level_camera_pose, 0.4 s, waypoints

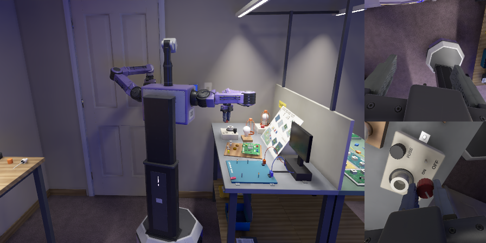R 348 575 1928, 0 100 0, -84 0 -55, 28. L -289 406 2232, 0 100 0, 94 0 -33, 94. Base. Camera 731, 0 29 96, 100 1 0
R587644732500600500416500445028 L428602808500600500594500467094 B500500500

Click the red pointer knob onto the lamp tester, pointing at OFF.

R588658727500600500469500405000
